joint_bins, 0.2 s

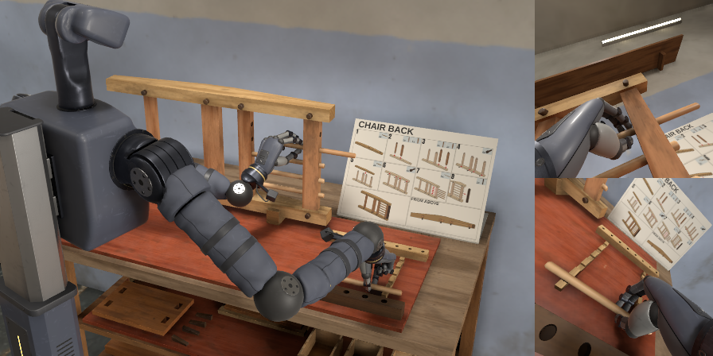R joints 6 52 -7 88 61 -53 -16, 522 -441 33, 1 0 -100, 96 26 1, 9, tips 15 34 124, 24 59 125, 6 59 126, -10 40 61, -21 40 55. L joints 57 2 -91 65 -67 -74 122, 681 -91 257, 98 -15 -13, -13 -4 -99, 9, tips 15 -34 124, 24 -59 126, 6 -58 125, -10 -40 64, -21 -40 57. Torso joints 687. Base. Camera -703 -1148 1000, 69 58 -43, 64 -77 -1

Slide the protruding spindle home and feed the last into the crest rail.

128 128 128 128 128 128 128 0 128 128 128 128 128 128 128 128 128 128 128 127 127 128 127 128 128 128 128 128 128 128 0 128 128 128 128 129 128 128 128 128 128 128 126 128 128 128 128 128 128 128
